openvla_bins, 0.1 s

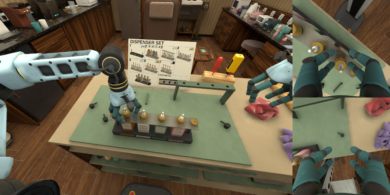R 399 0 389, 0 67 74, 96 21 -20, 43, tips 18 -30 131, 19 30 131, -19 30 131, -19 -30 131. L -76 68 447, 8 76 64, -86 37 -34, 32, tips 19 25 131, 19 -23 130, -19 -26 131, -19 26 131. Base. Camera 547, 0 -67 -74

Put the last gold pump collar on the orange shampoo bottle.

128 128 128 128 128 128 99 128 128 128 128 128 128 128 128 128 128 128 128 130 126 129 128 101 97 93 128 128 128 128 128 128 128 128 128 128 128 128 128 128 128
